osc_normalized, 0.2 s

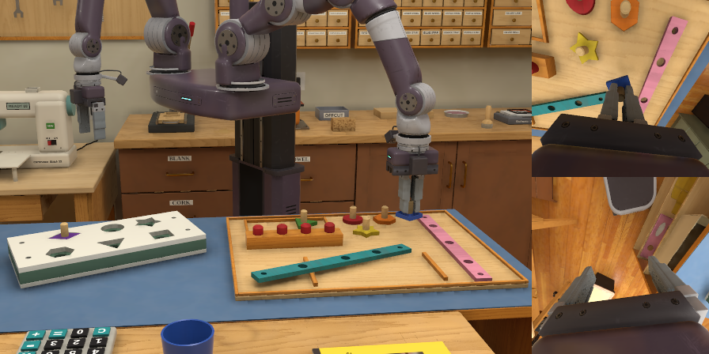R 322 -132 167, 0 0 -100, 0 100 0, 94. L -66 625 85, 0 1 -100, -87 49 1, 14. Base. Camera 925 1455 501, -57 -77 -27, -80 60 0

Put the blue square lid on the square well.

[-0.002, -0.001, 0.001, 0.000, 0.000, 0.000, -1.00, 0.234, -0.108, 0.093, 0.000, -0.008, -0.025, 1.00, 0.000, 0.000, 0.000]
